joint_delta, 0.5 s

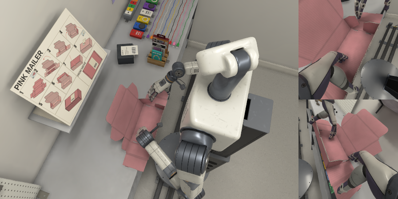R joints -33 33 -8 120 47 -46 -29, 288 -196 836, -2 12 -99, 74 66 6, 96, tips 15 -12 123, 21 106 124, 4 106 125, -13 107 122, -29 105 102. L joints -16 14 -28 113 17 -74 2, 263 59 799, -40 -2 -91, -77 54 33, 96, tips 15 10 123, 21 -106 124, 3 -106 125, -12 -105 122, -28 -104 102. Torso joints 841. Base. Camera 164 412 2122, 13 -40 -91, -94 -33 1

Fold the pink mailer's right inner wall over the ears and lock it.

R424553616389999571202500t500500500i500500500m500500501r500500500 L506498499485507487500500t499497500i500500500m502497501r498499501l500500500 T499
